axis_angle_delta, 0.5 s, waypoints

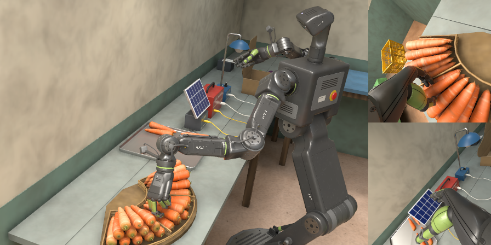R 415 10 388, 30 82 -49, 86 -45 -24, 96, tips 15 -12 123, 21 106 124, 4 106 125, -13 107 122, -28 104 102. L -3 775 79, -10 -37 -92, 30 -90 33, 31, tips 14 -23 124, 24 -69 125, 6 -70 125, -10 -43 55, -22 -42 51. Base. Camera -881 1528 915, 67 -62 -41, -64 -76 9

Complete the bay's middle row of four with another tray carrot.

right position: 0.0 0.0 0.0; rotation: -0.90 0.42 0.08 0.1
left position: 1.8 -1.5 5.6; rotation: 0.32 -0.44 -0.84 9.2; gripper: 3.3; thumb: 0.0 0.1 0.0; index: 0.0 -0.2 0.0; middle: 0.0 -0.1 0.0; ring: 0.0 0.2 0.9; little: 0.0 0.1 0.6
base: 0.0 0.0 0.0
